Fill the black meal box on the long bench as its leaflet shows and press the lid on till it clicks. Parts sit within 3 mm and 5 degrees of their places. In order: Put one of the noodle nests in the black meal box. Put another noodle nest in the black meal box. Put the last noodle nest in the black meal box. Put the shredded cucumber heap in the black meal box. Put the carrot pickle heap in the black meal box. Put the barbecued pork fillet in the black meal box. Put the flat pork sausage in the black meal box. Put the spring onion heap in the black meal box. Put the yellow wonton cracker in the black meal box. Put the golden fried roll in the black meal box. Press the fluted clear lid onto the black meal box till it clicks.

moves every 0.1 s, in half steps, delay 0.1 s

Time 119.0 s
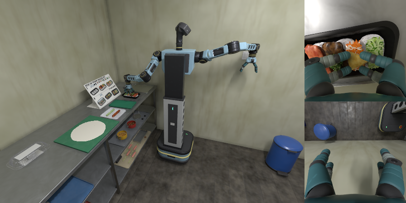C527 R737615613500600500407500537112t519434631i519566631m481566631r481434631e670553577 L421690673500600500416500554016t519515610i519484610m481485609r481516610e477622625

Lt500498498i500502498m500501499r500497498
Lt500496497i500504497m500504497r500494496
Li500505497m500504496r500493496
Lt500497498i500504498m500504497r500495497
hold
Lr500495498
hold
Lt500498499
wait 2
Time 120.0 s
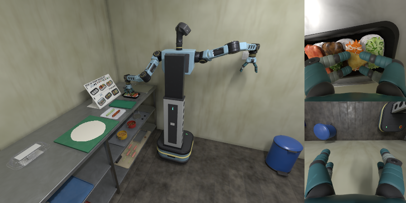C527 R737615613500600500407500537112t519434631i519566631m481566631r481434631e670553577 L421691673500600500416500554015t519515610i519483609m481485610r481516610e477622625

L500498500500490500500
L500494500500482500500
L500496500500474500500
L500500500500472500500i500503499m500503497r500497498e511514507
L500504503t500499499i500501499m500501499r500499499
Lt500501500i500499500m500499500r500501500
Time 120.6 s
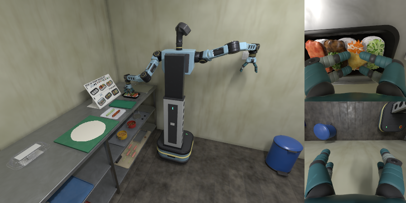C527 R737615613500600500407500537112t519434631i519566631m481566631r481434631e670553577 L421690673500600500410500543015t519515610i519483609m481485610r481516610e478623625

L500502503498496501500t500504500i500496500m500497500r500504500
Lt500505500i500495500m500495500r500505500
Li500498500r500503500
hold
Lr500500499
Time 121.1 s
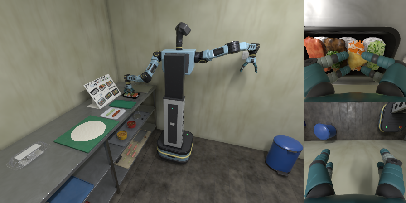C527 R737615613500600500407500537112t519434631i519566631m481566631r481434631e670553577 L421690673500600500408500538024t519520609i519480609m481481610r481520610e479624625

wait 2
L498502501502510499500
L498504501500520497500t500495500i500505500m500505500r500495500
L498504501500520497500
L498502501500512500500t500495500i500505500m500505500r500495500
Lt500495500i500505500m500505500r500499500
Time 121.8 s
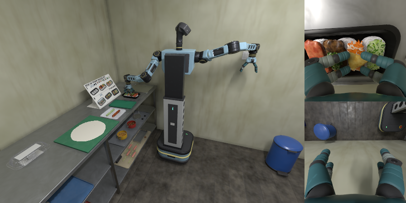C527 R737615613500600500407500537112t519434631i519566631m481566631r481434631e670553577 L421691673501600500411501545017t519517609i519483609m481483610r481517609e478623625

Lt500500499i500501500m500505500
Lt500499499i500501499m500501499r500498499
Lt500497497i500504497m500503497r500495497
Lt500496498m500504497
Lm500503497
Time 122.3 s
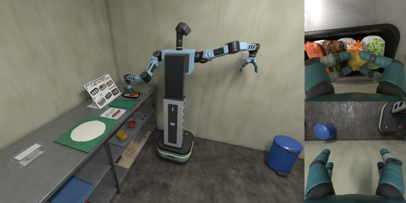C527 R737615613500600500407500537112t519434631i519566631m481566631r481434631e670553577 L421691673500600500412500547015t519515609i519484609m481486610r481517610e478623625

hold
Li500504498m500504497r500496498
hold
hold
L498498501500494500500
L498494501500488500500
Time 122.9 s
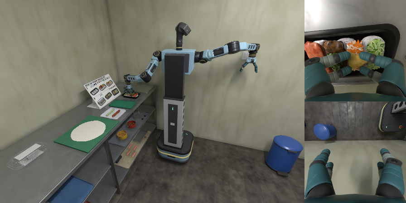C527 R737615613500600500407500537112t519434631i519566631m481566631r481434631e670553577 L421690673500600500412500547015t519515610i519483609m481485610r481517609e478623625

L501496502500484500500
L501502502499484498500t500498499i500503499m500503498r500497499
Lt500499500i500501500m500501500r500499500
L498504501500494500500t500501500i500499500m500499500r500501500
Lt500504500i500496500m500496500r500504500
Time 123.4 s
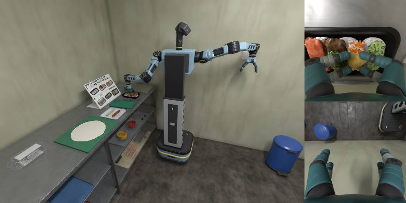C527 R737615613500600500407500537112t519434631i519566631m481566631r481434631e670553577 L421690673501600500408501539015t519515610i519483610m481485610r481517610e479623625

Lt500505500i500495500m500495500r500505500
L501500502i500497500r500502500
hold
Lt500501499i500500499m500499499
hold
hold
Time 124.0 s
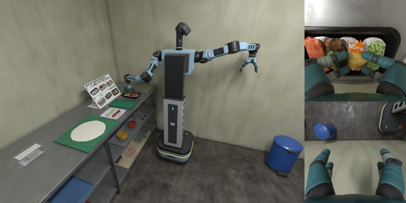C527 R737615613500600500407500537112t519434631i519566631m481566631r481434631e670553577 L421690673500600500407500538024t519520609i519480609m481480609r481520610e479624625

hold
L500502503499490498500
L502502503499482498500t500495500i500505500m500505500r500494499
L502502503500484500500
Lt500495500i500505500m500505500
Lt500495500i500505500m500505500r500495500
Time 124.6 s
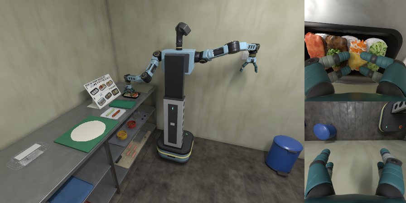C527 R737615613500600500407500537112t519434631i519566631m481566631r481434631e670553577 L421691673500600500405500531016t519516609i519484609m481484609r481516609e480624626

Lt500500499i500501499m500501499r500499499
Lt500498498i500504497m500504497r500496497
Lm500505496
hold
Lm500504497
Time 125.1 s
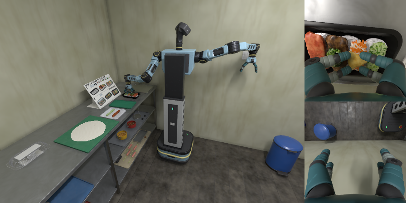C527 R737615613500600500407500537112t519434631i519566631m481566631r481434631e670553577 L421691673500600500405500530016t519516609i519484609m481484609r481516609e480624626

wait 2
L498496501500504500500
L497492500500510500500
L494496499500514500500
L494502499500514500500i500503498m500503498r500497498
L496506501t500499499i500501499m500501499r500499499
Lt500501500i500499500m500499500r500501500
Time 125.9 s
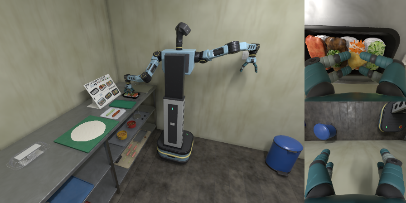C527 R737615613500600500407500537112t519434631i519566631m481566631r481434631e670553577 L421690673500600500407500537016t519516609i519484609m481484609r481516609e479623625

Lt500504500i500497500m500497500r500504500
Li500496500m500496500
Li500497500
Lr500502500
hold
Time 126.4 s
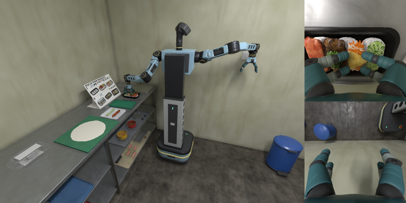C527 R737615613500600500407500537112t519434631i519566631m481566631r481434631e670553577 L421690673500600500408500538023t519520609i519480609m481481609r481519609e479623625

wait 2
L500482500
L500462500
L504438499
L510426497e501484482
L525430490e513486475
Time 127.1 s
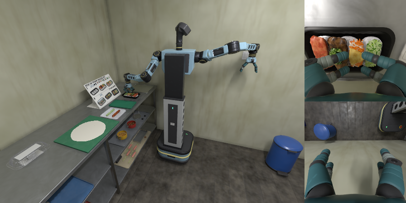C527 R737615613500600500407500537112t519434631i519566631m481566631r481434631e670553577 L421685673500600500407500538023t519520609i519480609m481480609r481520609e478622624

L539442485499500498500e525488470
L548462480e534492469
L546480482499500498500
L533492487
hold
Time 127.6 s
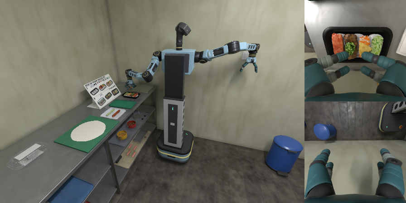C527 R737615613500600500407500537112t519434631i519566631m481566631r481434631e670553577 L429674669499600500407500538023t519520609i519480609m481480609r481520609e485619617

hold
L501502502
hold
hold
L500516500500502500500t500503500i500497500m500497500r500503500
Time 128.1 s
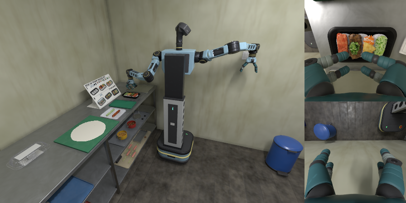C527 R737615613500600500407500537112t519434631i519566631m481566631r481434631e670553577 L430674669500600500407500538023t519520609i519480609m481480609r481520609e485619617

L502532499
L502550499500504500500
L502558499500504500500t500501500
L502560499500504500500
L500558500
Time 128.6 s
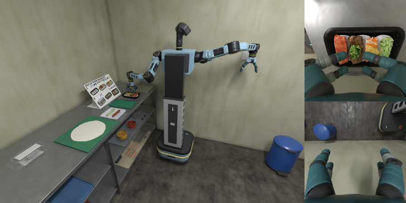C527 R737615613500600500407500537112t519434631i519566631m481566631r481434631e670553577 L431683668501600500408501540029t519523609i519477609m481477609r481523609e487621617

L500550500
L500538500
L500524500
hold
hold
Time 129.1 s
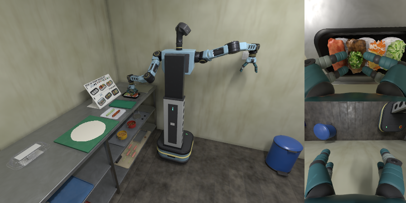C527 R737615613500600500407500537112t519434631i519566631m481566631r481434631e670553577 L431690668500600500409500541029t519523609i519477609m481477609r481523609e487623619

Lt500495500i500505500m500505500r500495500
hold
Lt500495500i500505500m500505500r500495500
Lt500495500i500505500m500505500r500495500
Lt500499499i500502499m500502499r500498499
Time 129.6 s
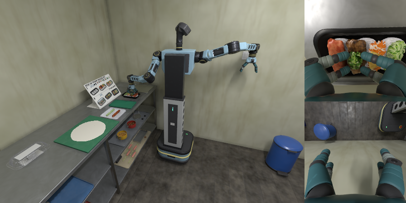C527 R737615613500600500407500537112t519434631i519566631m481566631r481434631e670553577 L431690668500600500409500541020t519518610i519482610m481482610r481518610e487623619

Lt500498498i500504497m500504497r500496497
hold
hold
L498496504i500503498m500503498r500497498
L496492505500496500500
L495496506
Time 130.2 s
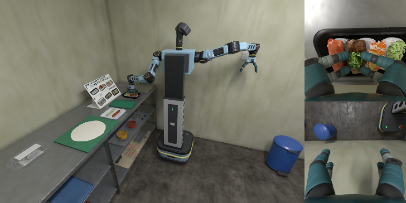C527 R737615613500600500407500537112t519434631i519566631m481566631r481434631e670553577 L431690668500600500409500541020t519518609i519482609m481482609r481518609e487623619

L495502506500494500500t500499499i500502499m500502499r500498499
Lt500499500i500501500m500501500r500499500
Lt500501500i500499500m500499500r500501500
L498502501t500504500i500497500m500497500r500504500
Li500496500m500496500
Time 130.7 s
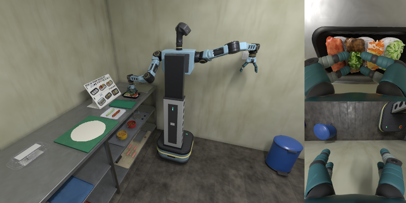C527 R737615613500600500407500537112t519434631i519566631m481566631r481434631e670553577 L430690669500600500407500538020t519518609i519481609m481482609r481518609e487623619

Li500497500
hold
hold
L498482501
L498460501
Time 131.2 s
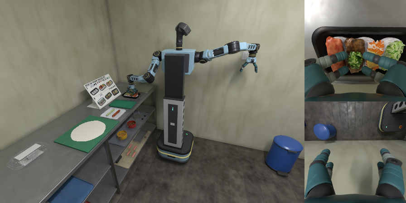C527 R737615613500600500407500537112t519434631i519566631m481566631r481434631e670553577 L430690669500600500407500538028t519522609i519478609m481478610r481522609e487623619

L498438501e497488490
L500428503
L500430503
L500440503
L500460503
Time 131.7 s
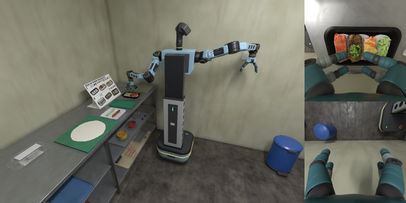C527 R737615613500600500407500537112t519434631i519566631m481566631r481434631e670553577 L430676669500600500407500538028t519522609i519478609m481478610r481522609e486620617

L498480501
hold
hold
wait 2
Lt500505507i500495507m500495507r500505507
Lt500518518i500482518m500482518r500519518
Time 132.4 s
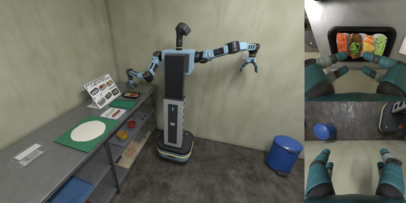C527 R737615613500600500407500537112t519434631i519566631m481566631r481434631e670553577 L430673669500600500407500538028t519522609i519478610m481478610r481522610e485619616

Lt500532521i500466521m500466521r500534521
Lt500535514i500466515m500467515r500533515
Lt500523505i500473505m500473505r500526505
Lt500512499r500514500
hold
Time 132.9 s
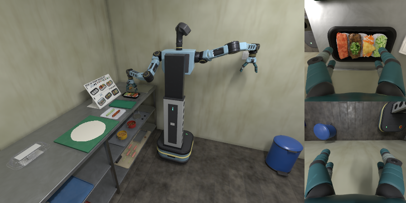C527 R737615613500600500407500537112t519434631i519566631m481566631r481434631e670553577 L430673669500600500407500538111t519564632i519436631m481436632r481563631e485619616

hold
L494500528t500495500i500506500m500505500r500494500
L486500557t500487500i500512500m500512500r500488500
L477502594500502500500t500488500i500512500r500488500
L468502619t500488500i500511500m500510500r500489500
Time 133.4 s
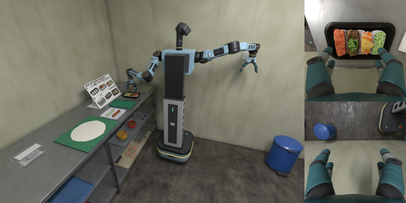C527 R737615613500600500407500537112t519434631i519566631m481566631r481434631e670553577 L429674676500600500407500538094t519554631i519444631m481444632r481556631e480620621

L466500635500504500500t500488500i500511500m500510500r500489500e425518596
L465500641t500488500i500511500m500510500r500489500e427514608
L465498644500504503500t500488500i500511500m500510500r500489500e433508616
L465498644t500488500i500511500m500510500r500489500
L465500644501504502500t500488500i500511500m500510500r500489500
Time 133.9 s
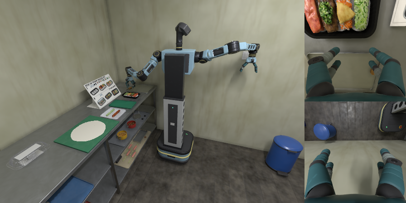C527 R736615613500600500407500537112t519434631i519566631m481566631r481434631e670553577 L422674702501600499408501540063t519538631i519458632m481456632r481542631e468623638

L465506641t500489500i500511500m500511500r500488500
L468516631501502502500t500495500i500512500m500511500r500488500
L471526616501502502500t500496500i500505500m500512500r500495500
L478538586i500506500m500506500r500495500
L485542555502502503500i500502499m500502499r500498499
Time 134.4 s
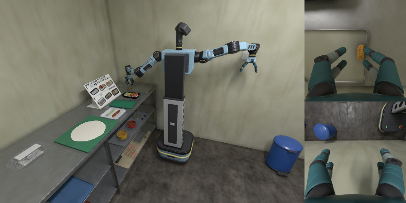C527 R736615613500600500407500537112t519434631i519566631m481566631r481434631e670553577 L415678730501600499409502542037t519525631i519472632m481473632r481527631e457619668

L492534529t500495499i500508498m500506498r500492498
Lt500499500i500502500m500503500r500498500
Lt500501500m500502500
hold
hold
